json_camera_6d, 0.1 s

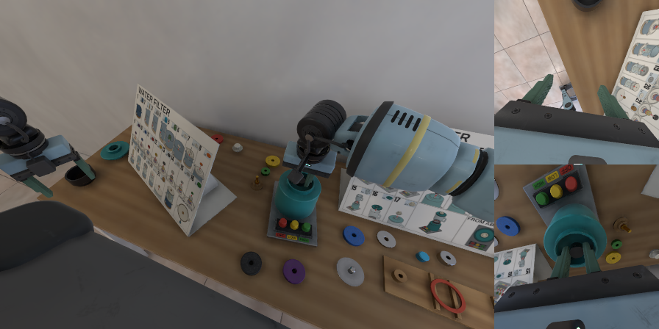R 149 43 537, 4 58 82, -93 -27 23, 25. L -465 48 505, 0 67 74, 79 -45 41, 85. Base. Head 22 48. Camera 556, 0 -67 -74
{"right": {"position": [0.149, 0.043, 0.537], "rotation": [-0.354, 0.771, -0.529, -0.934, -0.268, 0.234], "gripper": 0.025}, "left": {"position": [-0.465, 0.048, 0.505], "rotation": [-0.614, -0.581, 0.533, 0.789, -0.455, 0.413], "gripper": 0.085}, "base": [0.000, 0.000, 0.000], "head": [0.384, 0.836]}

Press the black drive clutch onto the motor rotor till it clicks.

{"right": {"position": [0.150, 0.043, 0.534], "rotation": [-0.356, 0.762, -0.542, -0.934, -0.268, 0.237], "gripper": 0.000}, "left": {"position": [-0.464, 0.047, 0.506], "rotation": [-0.614, -0.581, 0.534, 0.789, -0.454, 0.414], "gripper": 0.085}, "base": [0.000, 0.000, 0.000], "head": [0.383, 0.836]}
